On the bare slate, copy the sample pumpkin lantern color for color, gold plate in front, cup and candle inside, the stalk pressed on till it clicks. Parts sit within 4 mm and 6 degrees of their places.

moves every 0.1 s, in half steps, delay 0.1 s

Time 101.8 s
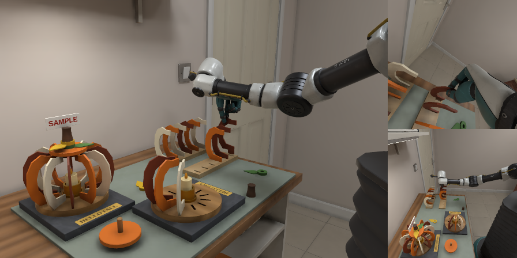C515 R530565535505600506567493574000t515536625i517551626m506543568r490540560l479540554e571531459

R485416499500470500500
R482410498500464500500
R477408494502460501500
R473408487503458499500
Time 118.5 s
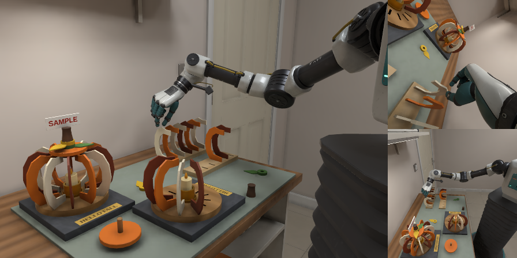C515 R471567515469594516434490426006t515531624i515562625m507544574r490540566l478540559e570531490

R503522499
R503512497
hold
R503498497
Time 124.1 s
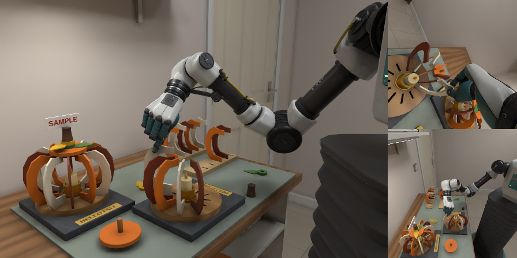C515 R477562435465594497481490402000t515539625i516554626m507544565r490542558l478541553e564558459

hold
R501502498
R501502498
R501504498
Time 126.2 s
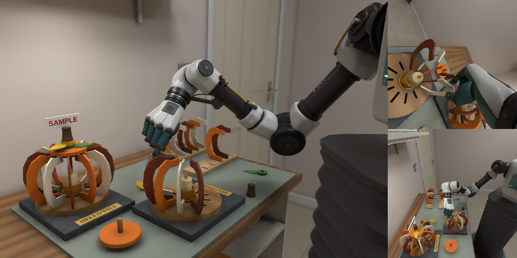C515 R477567435465594497481490402008t515531625i515563626m507544567r490542561l478540554e566559458

R501490496t500501500r500500502l501499504
R501482496m500500502r500500502
R501468496m500500502r500500502
R502456501
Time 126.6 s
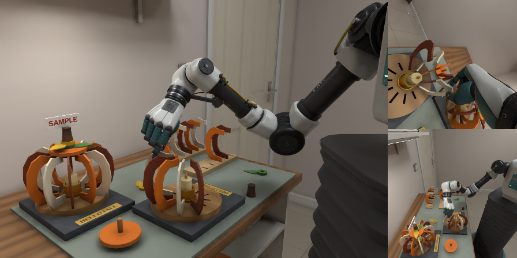C515 R477565435465594497481489402006t515531625i515562626m507544573r490541564l479539559e565559458

R500448506499502502500r500499501
R499448516499504502500r500499501
R497462535500506500500
R492478556501508498500
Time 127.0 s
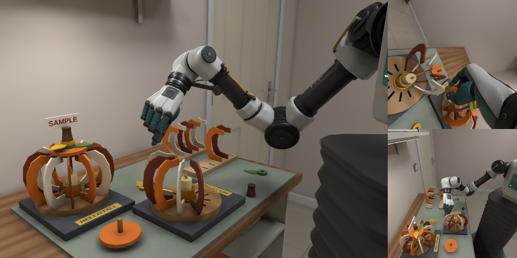C515 R477556437464593497479489403006t515532625i515562626m507544574r490541566l479539559e563556462

R488492578501512498500
R488498593502516501500
R488502604502518501500
R490504611502518501500
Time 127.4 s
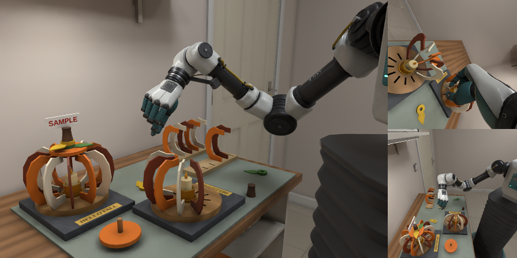C515 R475555453465594501471490405006t515532625i515562626m507544574r490540566l479539559e565549473

R492506613500518500500
R493504614500518500500
R497504615500520500500
R501504616502520501500
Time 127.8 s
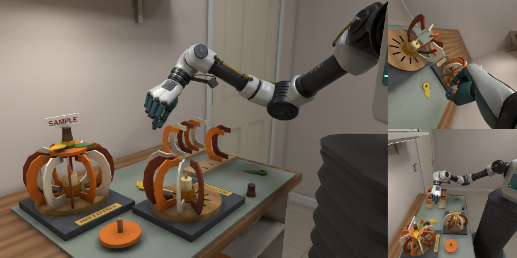C515 R473557475466594505460490409006t515532625i515562626m507544574r490540566l479539559e570540485

R505506616502522501500
R507506612502522501500
R511504611502522501500
R512504608502520501500
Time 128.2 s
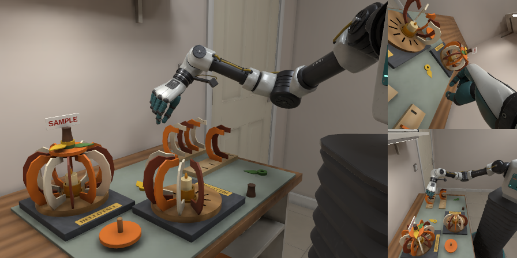C515 R474559498467594510447490416006t515532625i515562626m507544574r490540566l479539559e574532492

R514504596501518503500
R514504583501516503500
R514502566502514501500
R513502551500512500500
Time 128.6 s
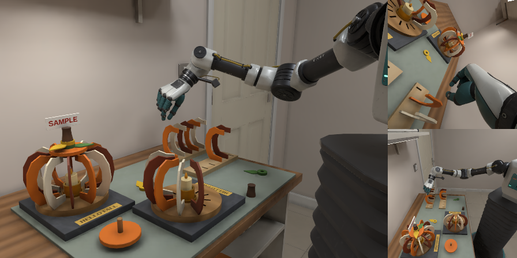C515 R476560517467593514438490423006t515532625i515562626m507544574r490540566l479539559e576526495

R510502533500508500500
R508502522
R504498508502502501500
hold
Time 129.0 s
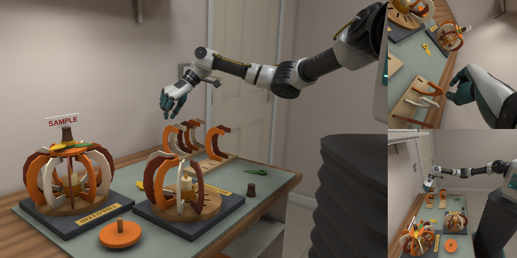C515 R478561524468594515434490426006t515532625i515562626m507544574r490540566l479539559e575525496

hold
hold
R501506496
R497516495
R497528495
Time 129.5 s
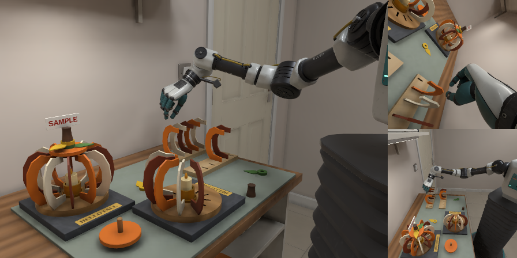C515 R478561524468593516434490426006t515532625i515562626m507544574r490540566l479539559e576525496

R499534497
R501534498
R503530497
R503520497500498500500
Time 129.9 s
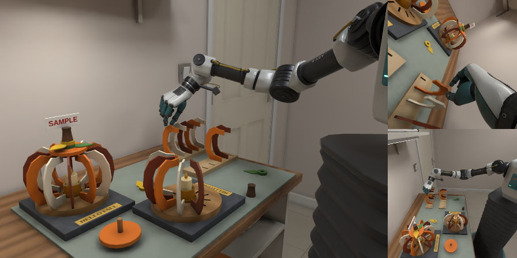C515 R477568524468593516434490426006t515532625i515562626m507544574r490540566l479539559e574528494

R503512497
R501504496
hold
hold
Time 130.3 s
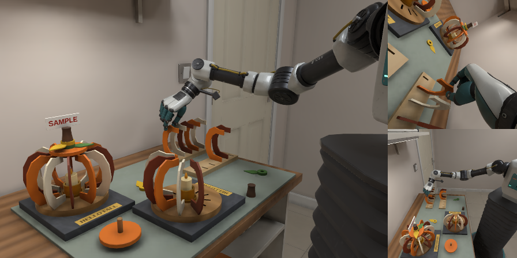C515 R477572524468593515434490425006t515532625i515562626m507544574r490540566l479539559e573529493

Rt500506500i500494500
hold
Rt500506500i501494500
Rt500506500i501493500
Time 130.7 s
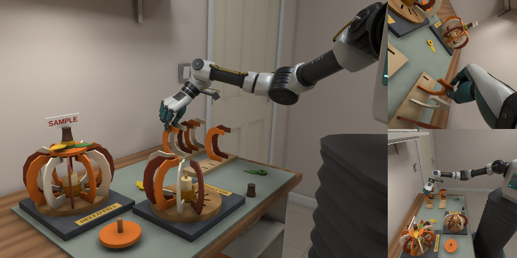C515 R477572524468594515434490425000t515536625i516557626m507544574r490540566l479539559e573529493

Rt500506500
R503490497t500503499i500497499
R503482497t501507497i501493497m500500498r500500498l500500499
R501472496m500500497r500500497l500500497
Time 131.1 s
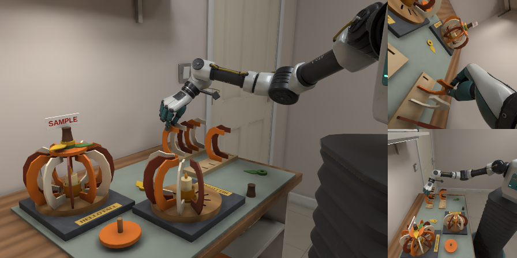C515 R477571524468594516434490425000t514538625i516555626m507544574r490540566l479539559e573529493

R502464494t501509497i501491497
R498456487m500500497r500500497
R497452478m500500497r500500497l501501498
R489458456
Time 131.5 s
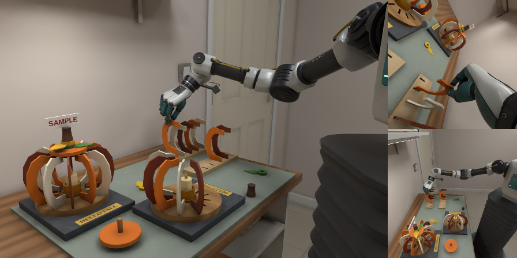C515 R477565523468594516434490425000t515539625i516554626m507544570r490540562l478539556e574527494

R486470434m500500497r500501497l501501498
R481482411
R482486397500498500500m500500497l500501498
R483490387
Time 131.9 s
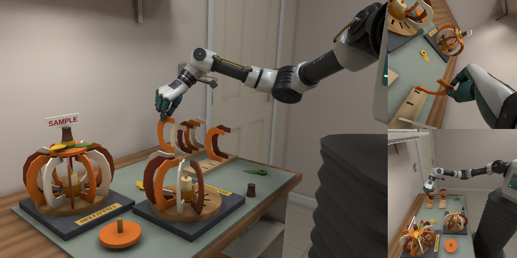C515 R474560510468593516434490425000t515539625i516554626m507544567r490541559l479540554e576528494

R488490380
R495490378
R502490380
R507490378
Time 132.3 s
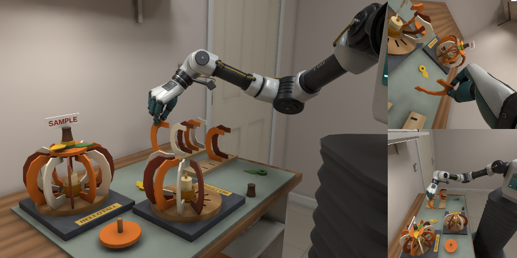C515 R471559487468594516435490425000t515539625i516554626m507544565r490541559l479541553e576536490

R513492380
R519492382
R524496386
R526504397500502500500
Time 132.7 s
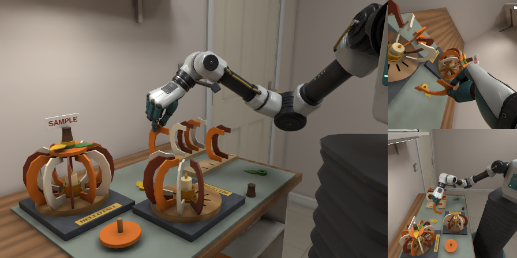C515 R474558465468593516435490425000t515539625i516554626m507544565r490541559l479541553e574547480

R525510413
R523514432
R520512448
R515508463
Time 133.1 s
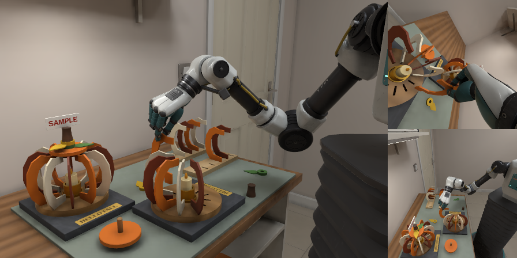C515 R478560449468593516434490425000t515539625i516554626m507544565r490541559l479541553e573559465

R508504475
R504500487
hold
hold
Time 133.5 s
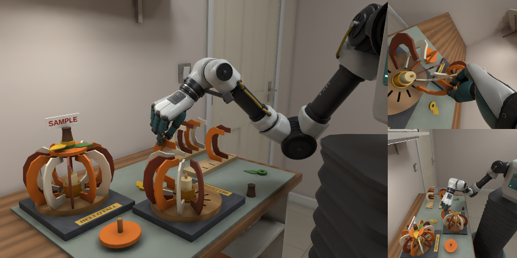C515 R479561445468593516434490425000t515539625i516554626m507544565r490541559l479541553e574562459

hold
hold
hold
R499498496
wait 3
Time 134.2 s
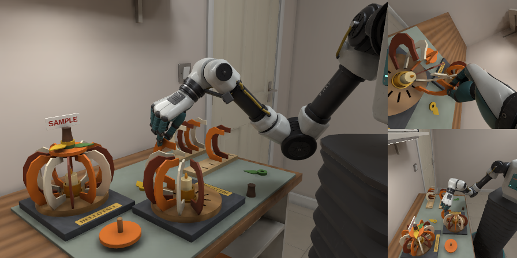C515 R479561445468594516434490425000t515539625i516554626m507544565r490541559l479541553e573562458

R506498496498504499500t502509498r500501499
R509498492497506501500
R511498491497506501500
R509498492499504502500
R506498494
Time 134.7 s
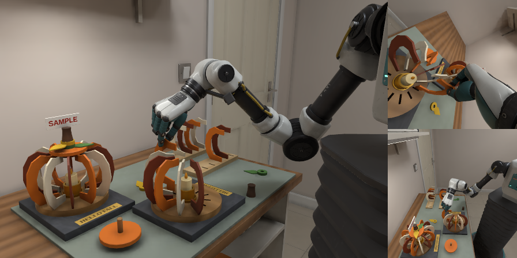C515 R480562444468594515432489427000t515539625i516554626m507544565r490542558l479541553e575563458

R501500496
R501500498
hold
hold
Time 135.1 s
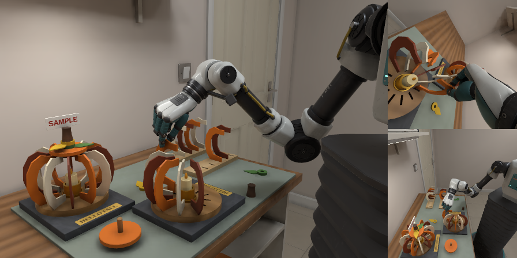C515 R481562444468593516432489428000t515539625i516554626m507544565r490542558l479541553e576564457

hold
R501496496503498499500
R501496496503498497500
R501496498503498497500
R501498498
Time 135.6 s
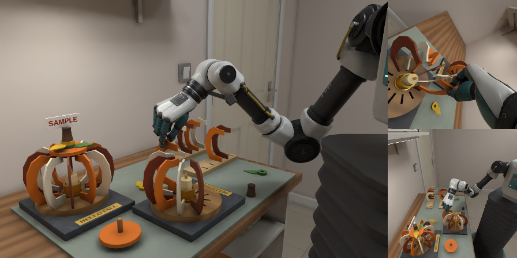C515 R481562444469594516432490427000t515539625i516554626m507544565r490542558l479541553e575564457

hold
hold
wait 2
R501500498
R501502498
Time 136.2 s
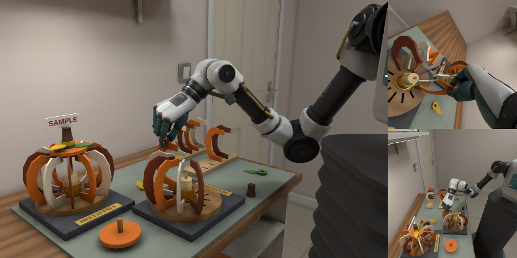C515 R481562444470594517432491427000t515539625i516554626m507544565r490542558l479541553e574564456

R501504498
R501502496
R501502496
R501502496
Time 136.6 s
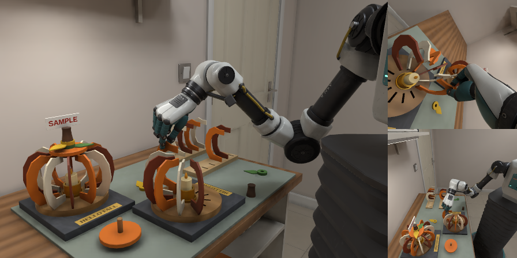C515 R481563444470594517432491427000t515539625i516554626m507544565r490542558l479541553e575564456

R501504498
hold
hold
hold
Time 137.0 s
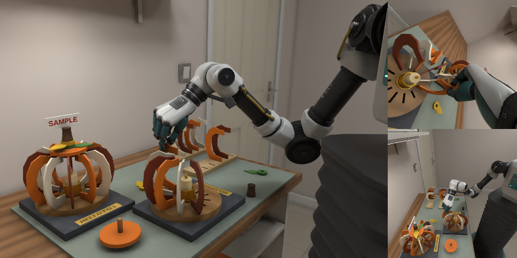C515 R481564444470594517432491427000t515539625i516554626m507544565r490542558l479541553e576564456

R501502496
R501506496
R501508496
R501508498
R501508498
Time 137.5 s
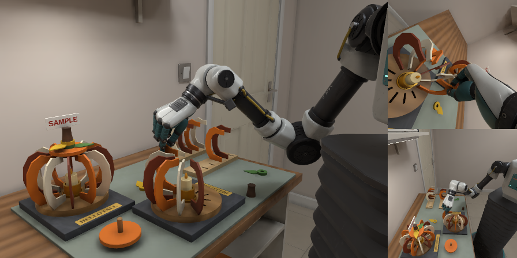C515 R481566444469594517432491427000t515539625i516554626m507544565r490542558l479541553e576565455

Rt501507498i501494498
R501500498t500502499i500498499
Rt500499500i500501500
Rt500497500i500503500
Rt500495500i499505500
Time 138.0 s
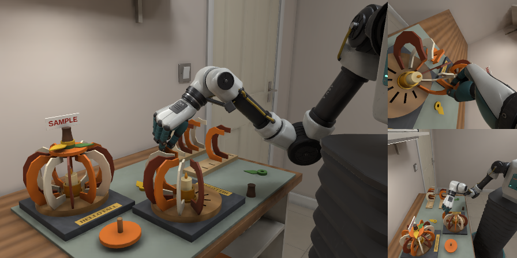C515 R481567444470594517432491427000t515538625i516555626m507544565r490542558l479541553e577565455

Rt500492499i499508499m500500502r500498503l500498502
Rt500494500i499505500r500499505l500499504
Rt501497500m500500507r500499503
Rr500500502l500500503
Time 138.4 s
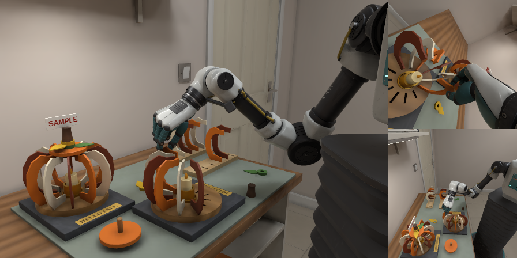C515 R481567444470594517432491427007t515531625i515562625m507544567r490541560l478540555e577565455

R501490496t500501500m499500505r500500502
R501482496l500500502
R501468496m499500502r500500502
R500456500r500500502
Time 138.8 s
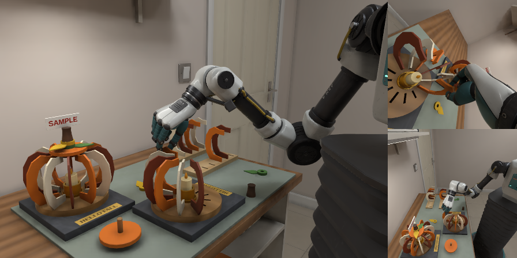C515 R481566444469594517432491427007t515531625i515562626m506544573r490541563l478540558e576565455

R498446506m500500501
R495448515r500500502l501499501
R488464536501498498500
R482482555
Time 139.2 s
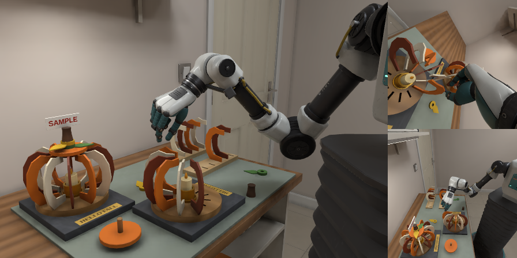C515 R480557446469594517432491427007t515531625i515562626m506543574r490541565l478540559e572561460

R476494576501498498500
R475500593
R475502606501498498500
R480504611
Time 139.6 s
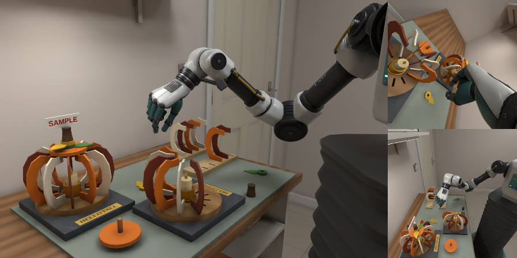C515 R476556460471594517433492426007t515531625i515562626m506543574r490541566l479539560e573551475

R485506615500498500500
R492506613500498500500
R497504615
R502504614
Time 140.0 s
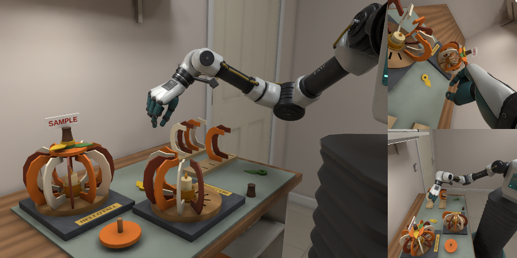C515 R473557482471594516434493425007t515531625i515562626m506543574r490541566l479539560e576539487

R509506617499500502500
R514504616
R521504613
R526504606499500502500
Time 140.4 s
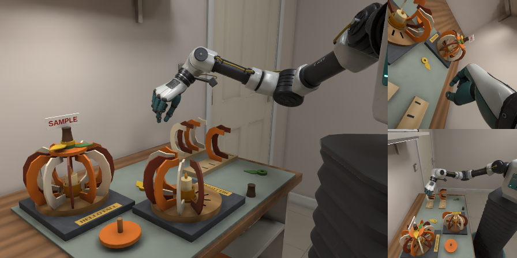C515 R474559505471594516434492425007t515531625i515562626m506543574r490541566l479539560e577530494

R531504595499502502500
R534504581501502503500
R531502563501502503500
R528502547
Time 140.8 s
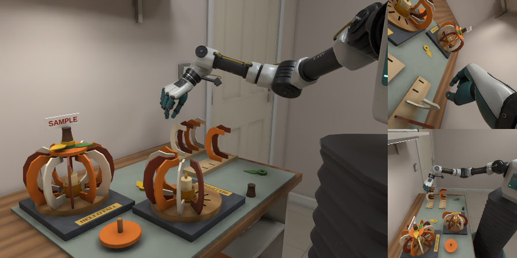C515 R479560524470594515434491425007t515531625i515562626m506543574r490541566l479539560e577524497

R521500530
R515500518
hold
R504496499
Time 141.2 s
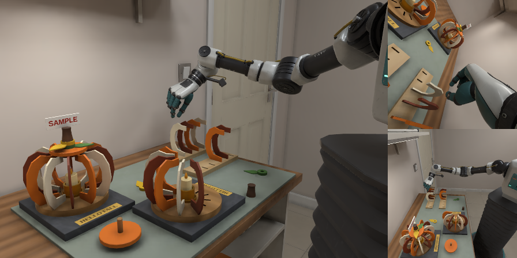C515 R484561532469594515434490426007t515531625i515562626m506543574r490541566l479539560e577521498

hold
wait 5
R504496495
hold
hold
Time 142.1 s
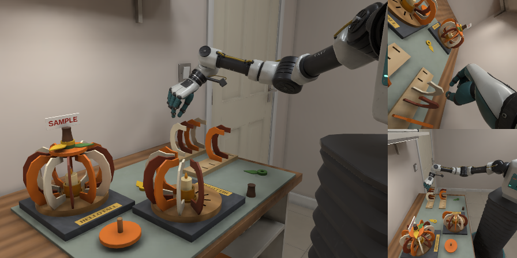C515 R484561532469594515434490426007t515531625i515562626m506543574r490541566l479539560e578521498

hold
R501506496499502502500
R501516496
R501528496
R501532496
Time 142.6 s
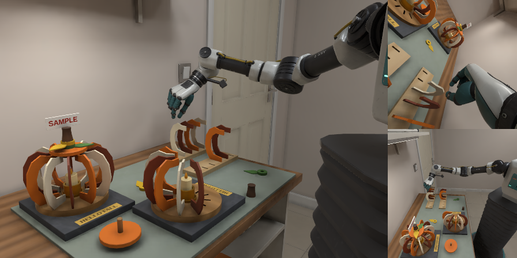C515 R484563532468594515433490426007t515531625i515562626m506544574r490541566l479539560e578521498

R501532496
R501530496
R501520496502500501500
R503510497
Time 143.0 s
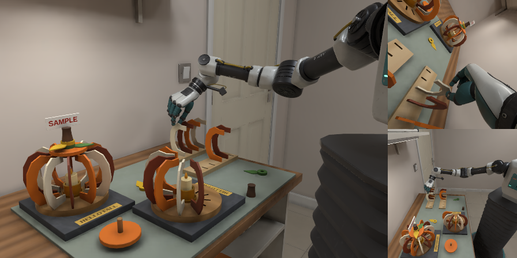C515 R484570532468594515433489426007t515531625i515562626m506543574r490541566l479539560e577524497

R503502497
hold
hold
Rt500507500i501494500
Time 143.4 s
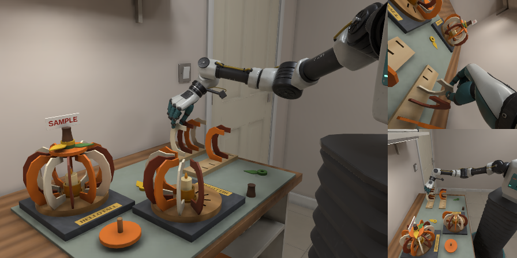C515 R484572532468593516433490426007t515531625i515562626m506543574r490541566l479539560e577525496

hold
Rt500507500i501493500
Rt500506499i501493499
Rt500503499i500496499
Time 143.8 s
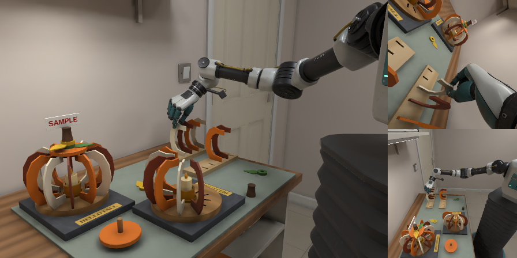C515 R484572532468593516433490426000t515538625i516556626m506543574r490541566l479539560e577525496

R504490495t501507498i501493498m500500499r500500498l500500499
R504482495t501508497i501493497m500500497r500500497l500500497
R503472497t501509497i501492497
R501462496m500500497r500500497
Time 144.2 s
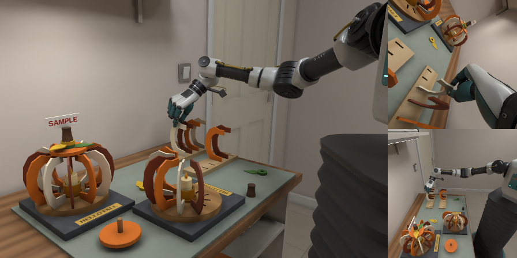C515 R484570532468593516433490426000t515539625i516555626m506544572r490541564l479539558e578525497

R494452494500502500500m500500497r500500497l501501498
R484444486500506500500t501507498m500500497l501501498
R465438473500514500500m500500497r500500497l500501498
R449436458500522500500
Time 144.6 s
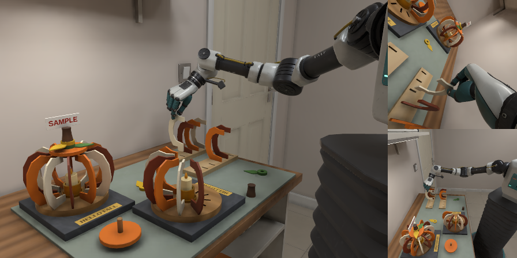C515 R482561531469593517431490428000t515539624i516555626m506544569r490541561l479540555e577522498

R438432441499530502500m500500497r499501498l500501498
R437428430499536502500
R444426422500540500500
R453428419500540500500
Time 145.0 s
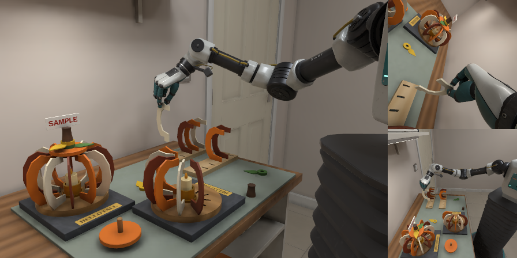C515 R470549520472594522418489444000t515539624i516555626m506544566r490541559l479541553e573526494

R463430416502542501500
R474434420501540503500
R483442425499538502500
R492452436500532500500
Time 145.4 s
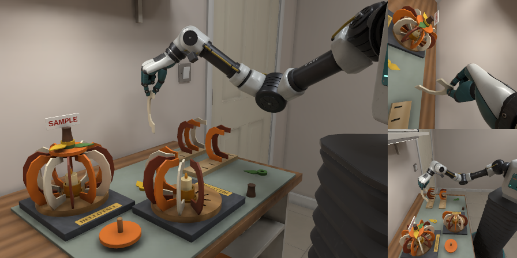C515 R463536505479593529406489467000t515539624i516555626m506544566r490541559l479541553e562533485

R497460446500526500500
R499468458500520500500
R502476469500514500500
R503484480501510498500
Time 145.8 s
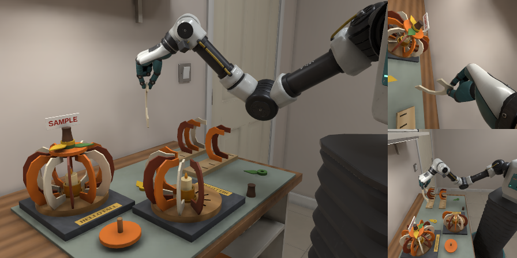C515 R462530496484594531402489483000t515539624i516555626m506544566r490541559l479541553e553537474

hold
hold
hold
hold
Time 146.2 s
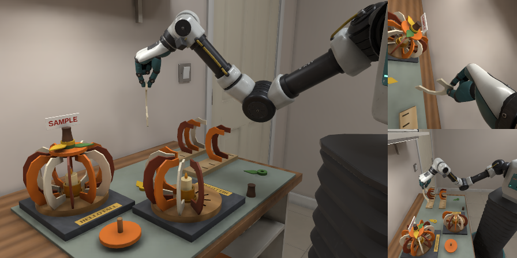C515 R462529494486594532401489487000t515539624i516555626m506544566r490541559l479541553e550538471

hold
hold
B497499502
B492496505
B486493508
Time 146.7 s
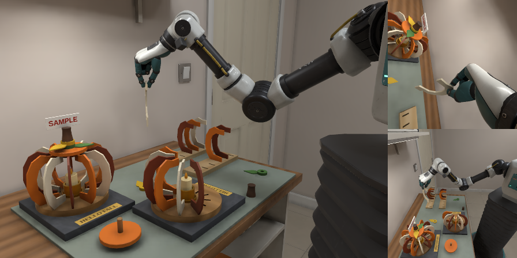C515 R462529494486594532402490486000t515539624i516555626m506544566r490541559l479541553e550538471

B480490511
B474487515
B469484519
B465482521
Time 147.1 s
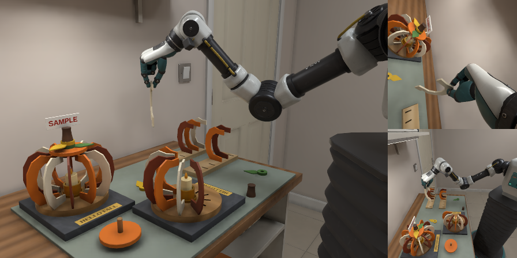C515 R467529494484594532402490483000t515539624i516555626m506544566r490541559l479541553e555538474

B461480524
B458479526
B455477527
B453476528
